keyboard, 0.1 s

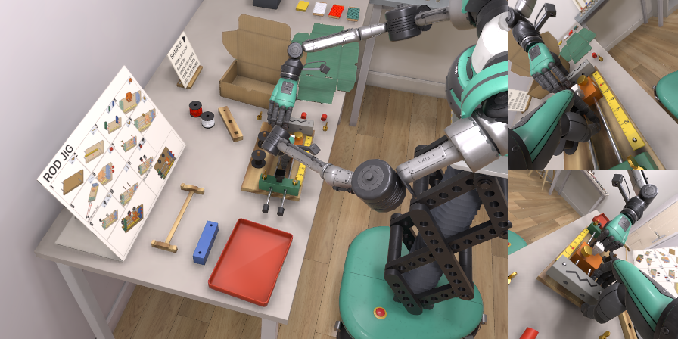R 107 1105 1194, -11 99 -7, -21 -9 -97, 45, tips 16 17 124, 21 77 125, 4 77 125, -13 77 122, -28 79 110. L 104 1122 1026, 0 100 0, -23 0 -97, 0, tips 15 -39 124, 17 -50 125, 7 -44 68, -10 -41 61, -22 -40 55. Base. Camera 1157, 1 75 67, 100 -1 0

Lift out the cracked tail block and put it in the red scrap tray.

R> f3 e1 L> f3
